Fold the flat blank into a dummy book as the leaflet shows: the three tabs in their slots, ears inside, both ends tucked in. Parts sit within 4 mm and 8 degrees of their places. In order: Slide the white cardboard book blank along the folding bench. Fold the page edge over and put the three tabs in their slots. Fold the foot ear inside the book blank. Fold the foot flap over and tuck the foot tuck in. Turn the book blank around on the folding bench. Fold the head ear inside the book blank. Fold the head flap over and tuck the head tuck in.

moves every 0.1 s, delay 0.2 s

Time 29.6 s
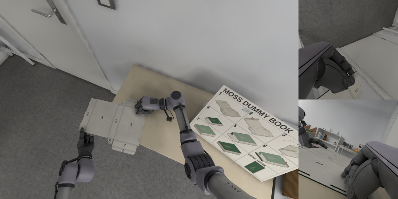C570 R480698307435574483424437517000t521544580i520547624m505544574r489540566l473538560e543650240 L407699282486487598533406492000t515461623i521447625m505450623r489460563l473463556e422644163 E492569

L501483499504499519500r500500497l500500498
Ri500501500 L502483499505500519500l500499498
Ri500502500 L503482499505500519500
Ri500502500 L504483498505499519500r500499497l500499498
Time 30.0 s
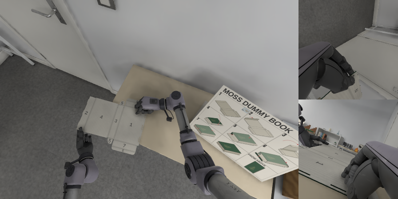C570 R480698307435574483424437517000t521544580i520548625m505544574r489540566l473538560e543650240 L408692282491478597556418486000t515461623i521447625m505451623r489460560l473462554e432645161 E492569

Ri500502500 L504483498505499519500
Ri500503500 L505483498505499519500
L506483498505500519500m500504498r500499499l500499499
Ri500503500 L507484498505500519500
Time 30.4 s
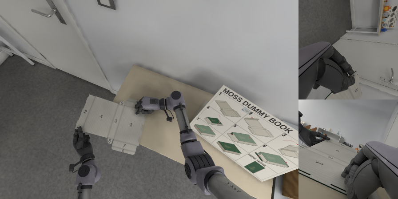C570 R480698307435574483424437517000t521544580i521548625m505544574r489540566l473538560e543650240 L410684281498470595576438482000t515461623i521447625m505451623r488459557l473461552e445647161 E492569

L507484498505500519500
Ri500503500 L509484498505499519500
L509484498505499519500
Ri500503500 L510485498505500519500
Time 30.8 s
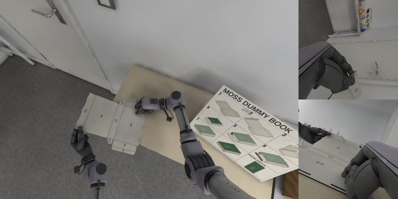C570 R480698307435574483424437517000t521544580i521549625m505544574r489540566l473538560e543650240 L413677280507464593590461479000t515461623i521447625m505451623r488458556l472460551e456647164 E492569

L510486497505500519500
Ri500503500 L511486497506500519500
L511487497506500519500
Ri500503500 L511488497505500519500
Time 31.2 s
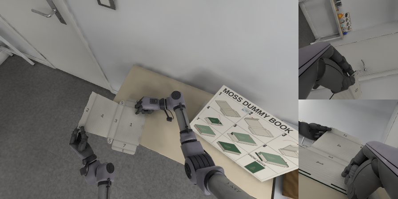C570 R480698307435574483424437517000t521544580i521549625m505544574r489540566l473538560e543650240 L418671279517461591597489477000t515461623i521447625m505451623r488458556l472460551e459648167 E492569

L512488496505500520500
Ri500503500 L512489496505500519500
L512489496505500519500
L513490496505500519500
